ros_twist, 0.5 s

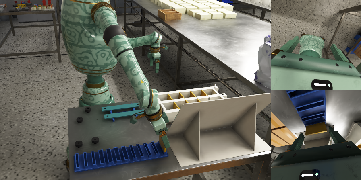R 206 -765 867, 34 0 -94, 0 100 0, 86. L 412 13 836, 0 0 -100, 0 -100 0, 110. Base. Camera -110 -1563 1545, 21 86 -47, 97 -24 1

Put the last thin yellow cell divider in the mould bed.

right_twist: {linear: {x: 0.000, y: 0.001, z: -0.034}, angular: {x: 0.00, y: 0.00, z: 0.00}}
right_gripper: {position: 0.046}
left_twist: {linear: {x: 0.000, y: 0.000, z: 0.000}, angular: {x: 0.00, y: 0.00, z: 0.00}}
left_gripper: {position: 0.110}
cmd_vel: {linear: {x: 0.000, y: 0.000}, angular: {z: 0.000}}
